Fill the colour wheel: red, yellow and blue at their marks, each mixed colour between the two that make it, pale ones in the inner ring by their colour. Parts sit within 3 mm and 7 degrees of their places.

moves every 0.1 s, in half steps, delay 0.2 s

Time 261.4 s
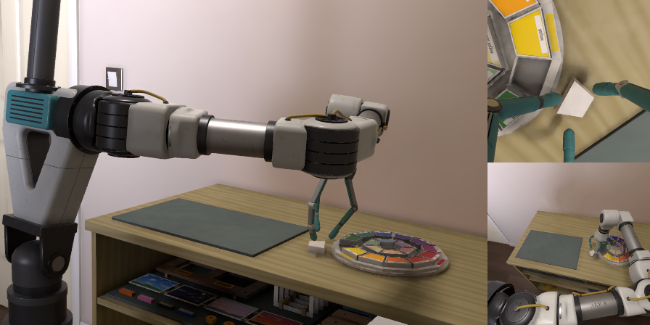C511 R551611609492600502403492523051t500484700i535520700m466520700e534544521

R496506501500496500500
R494518503500492500500
R494526503500492500500
R496528501
R497522500
R497516500
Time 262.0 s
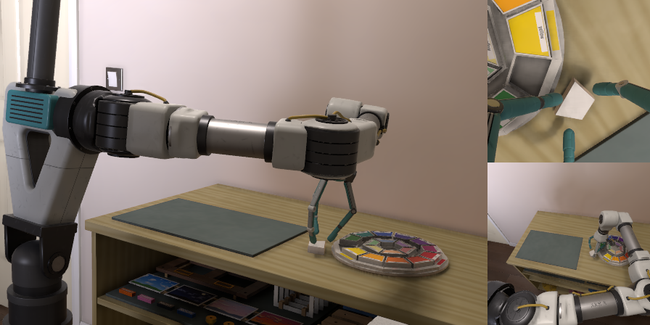C511 R550614609492600502402491520051t500485700i535520700m466520700e534544522

R493508501
R489504503
R483500502
R480498502
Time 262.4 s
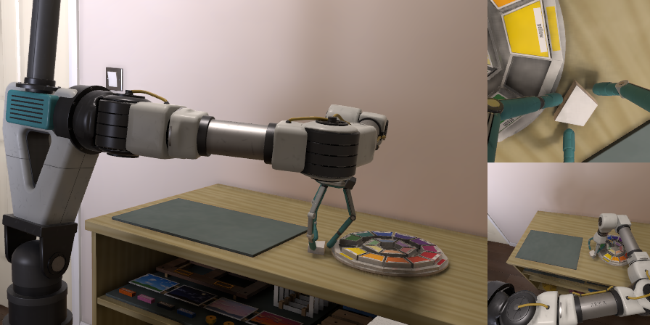C511 R550617610492600502402491519051t500485700i535520700m466520700e534545522

R480498502
R480498502
R487498501
R494500500
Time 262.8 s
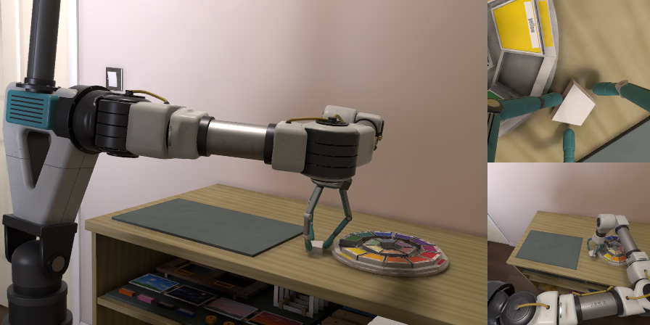C511 R548618610492600502402492519051t500484700i535520700m466520700e534545522

R501502499
R504504499
R503504500
hold
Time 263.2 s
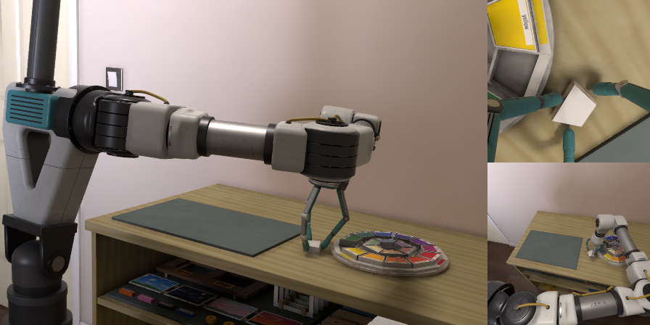C511 R547618610492600502402492519051t500484700i535520700m466520700e534546522

hold
hold
Rt500505500i492496500m507496500
hold
Rt500506500m506496500
